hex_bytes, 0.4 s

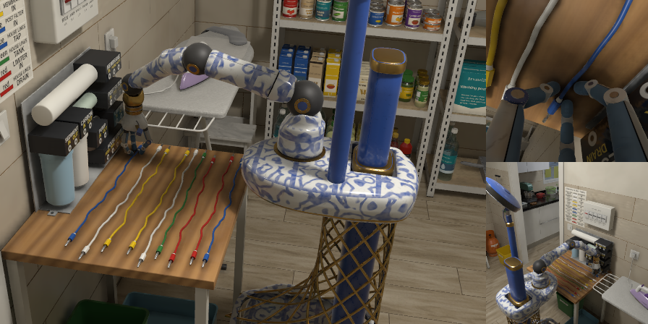R -332 1060 1991, 0 100 2, -98 0 18, 23, tips 0 -20 146, 17 10 146, -17 10 146. Base. Camera 1075, 2 48 88, 100 -4 0

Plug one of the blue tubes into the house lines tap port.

800800800800800800EBA8008537F07B37C87E785C7C97EB800800800
